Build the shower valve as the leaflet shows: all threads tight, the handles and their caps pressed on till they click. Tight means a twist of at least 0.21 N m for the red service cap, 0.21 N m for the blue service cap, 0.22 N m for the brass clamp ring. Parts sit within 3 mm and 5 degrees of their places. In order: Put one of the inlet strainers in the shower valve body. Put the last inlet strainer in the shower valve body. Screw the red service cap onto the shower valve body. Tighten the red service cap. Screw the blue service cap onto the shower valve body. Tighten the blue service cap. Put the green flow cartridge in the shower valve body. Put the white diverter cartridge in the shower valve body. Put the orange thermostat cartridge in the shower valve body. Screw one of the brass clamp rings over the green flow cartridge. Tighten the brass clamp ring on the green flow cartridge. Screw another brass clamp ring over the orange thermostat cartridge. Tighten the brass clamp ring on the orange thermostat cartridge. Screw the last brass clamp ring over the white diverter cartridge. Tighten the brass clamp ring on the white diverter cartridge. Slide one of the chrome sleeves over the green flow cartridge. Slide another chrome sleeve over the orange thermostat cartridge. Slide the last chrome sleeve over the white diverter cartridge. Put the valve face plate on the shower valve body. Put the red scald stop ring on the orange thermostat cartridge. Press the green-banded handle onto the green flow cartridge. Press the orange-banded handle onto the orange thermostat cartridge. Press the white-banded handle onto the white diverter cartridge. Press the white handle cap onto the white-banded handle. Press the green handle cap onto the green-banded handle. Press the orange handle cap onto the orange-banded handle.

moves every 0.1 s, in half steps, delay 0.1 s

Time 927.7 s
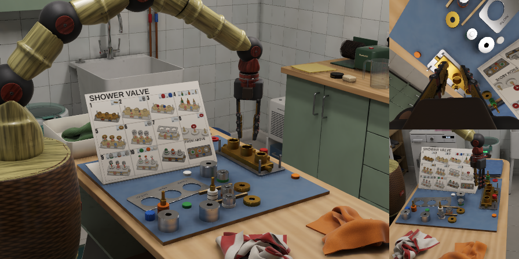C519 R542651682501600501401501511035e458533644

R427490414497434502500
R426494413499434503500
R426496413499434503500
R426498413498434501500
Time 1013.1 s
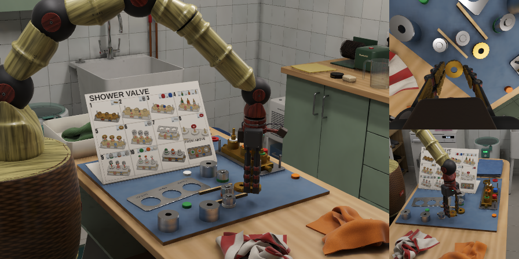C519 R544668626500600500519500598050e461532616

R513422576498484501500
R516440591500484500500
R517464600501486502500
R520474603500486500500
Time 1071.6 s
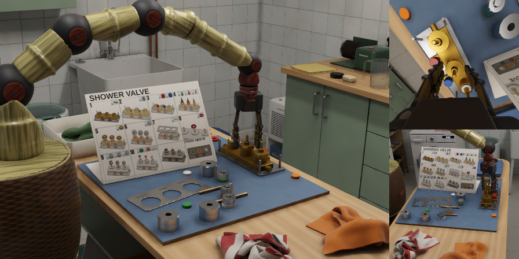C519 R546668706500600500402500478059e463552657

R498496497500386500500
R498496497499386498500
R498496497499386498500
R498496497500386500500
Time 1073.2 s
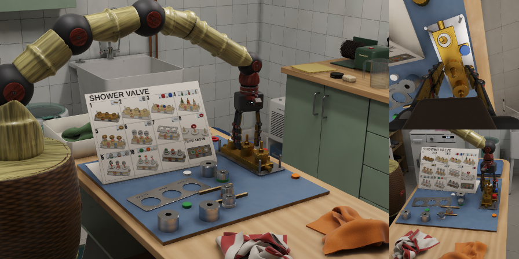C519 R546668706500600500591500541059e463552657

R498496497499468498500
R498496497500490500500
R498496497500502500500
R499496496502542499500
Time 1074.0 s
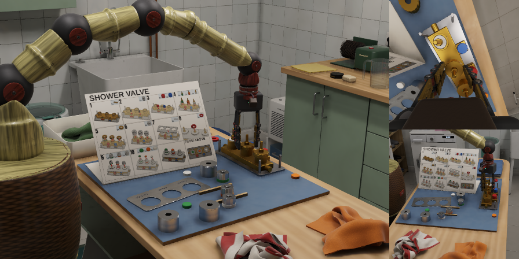C519 R546668706500600500600500505050e463552657

R499498498502616499500
R499498498502616499500
R499498498502614499500
R499498498502614499500
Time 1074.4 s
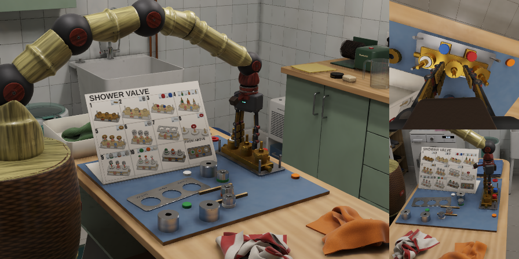C519 R546668706500600500570500429050e463553657

R499498498502614499500
R499498498502616499500
R499498498502616499500
R499498498502614499500
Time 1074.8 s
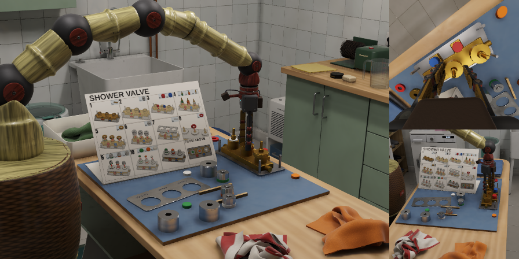C519 R546668706500600499494499400050e463553657

R499498498502614499500
R497498499502614499500
R498498501503616498500
R498498501503616498500
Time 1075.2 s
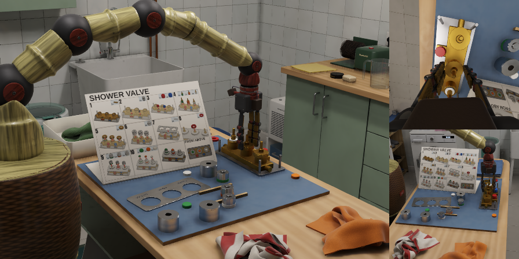C519 R546668706499600499422499437050e463553657

R500498500503614498500
R500498500503614498500
R500498500501614497500
R500496500501616497500
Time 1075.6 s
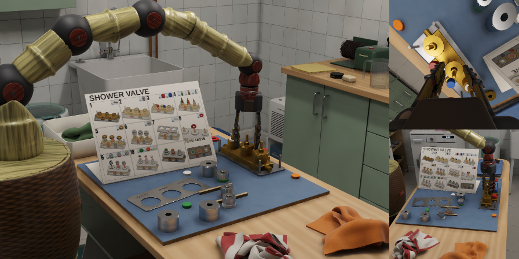C519 R546668706499600500401499516050e463553657

R500496500501608497500
R500496500501568497500
R500496500501526497500
hold
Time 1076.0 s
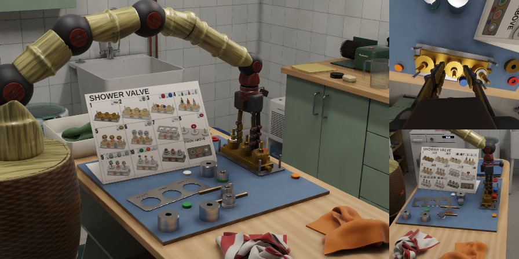C519 R546668706499600500429499570050e463553657

hold
R498496497500500500500
hold
hold
hold
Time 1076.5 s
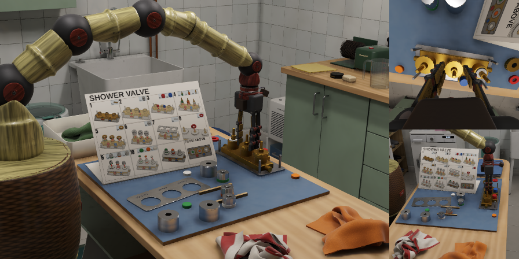C519 R546668706499600500430499571050e463553657

R499496498501502497510
R500496500501504497508
R500496500501506497500
R500496500501498497500
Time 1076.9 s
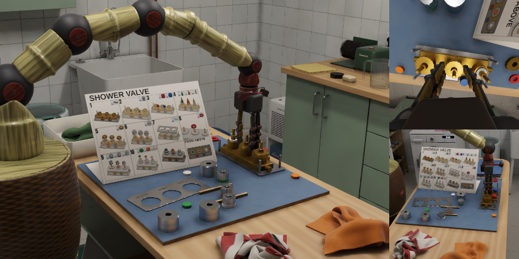C519 R546668706500600500431500572051e463552657

R499498498500462500500
R498496497500420500500
R499496496500398500500
R498496497500394500500
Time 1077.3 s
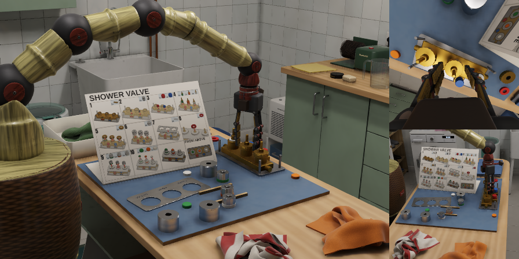C519 R546668706500600500410500543059e463552657

R498496497500396500500
R498496497499396498500
R498496497499394498500
R498496497500394500500
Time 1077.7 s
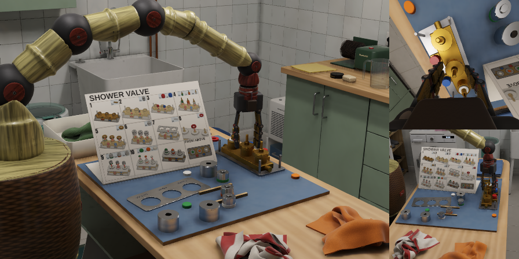C519 R546668706500600500405500468059e463552657

R499496496500396500500
R499496496500396500500
R498496497498394501500
R499496498498394501500
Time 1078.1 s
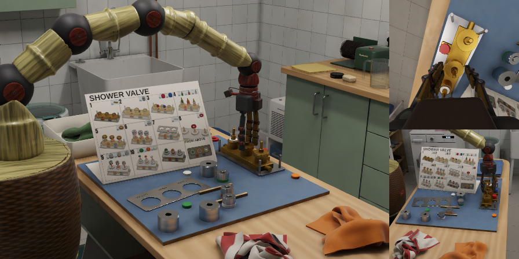C519 R546668706500600500454500411059e463552657

R499496498500394500500
R498496497500396500500
R497496495499396498500
R498496497499394498500
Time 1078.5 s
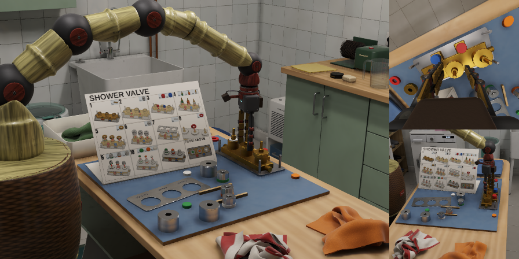C519 R546668706500600500529500404059e463552657

R499496498500394500500
R501496497500396500500
R499498496500396500500
R498496497500394500500
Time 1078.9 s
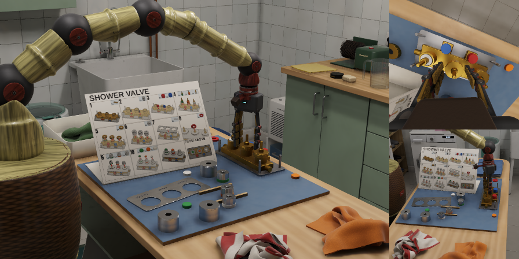C519 R546668706500600500587500451059e463552657

R498496497500394500500
R498496497499396498500
R498496497499396498500
R498496497500402500482
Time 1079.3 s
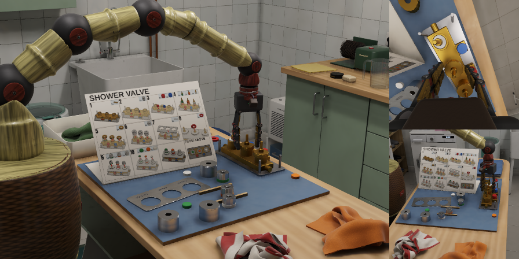C519 R546668706500600500597500526059e463552657

R499496498500434500500
R498496497500470500500
R498496497500490500500
R499496498500500500500
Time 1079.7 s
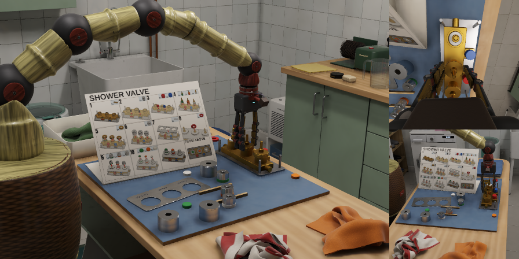C519 R546668706500600500579500562051e463552657

R501496497502538499500
R501496497502580499500
R501496497502600499500
R499496498502604499500
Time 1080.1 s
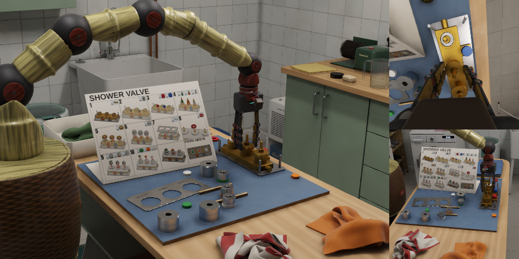C519 R546668706500600500595500530051e463553657

R499496498502604499500
R499496498502604499500
R499496498502604499500
R499496498502604499500
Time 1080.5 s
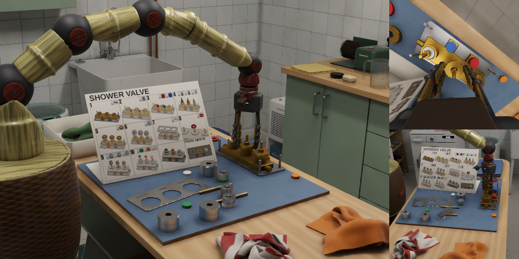C519 R546668706500600500590500456050e463553657

R499496498502604499500
R499496498502604499500
R499496498502602499500
R499496498502602499500
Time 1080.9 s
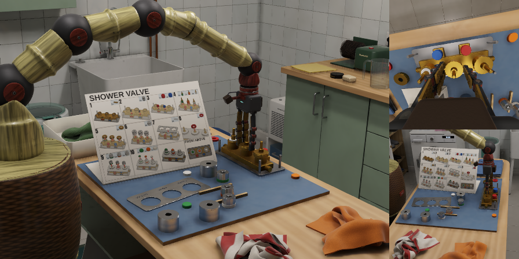C519 R546668706500600500535500406050e463553657

R499496498502604499500
R497496499502604499500
R497496499502604499500
R497496499502604499500
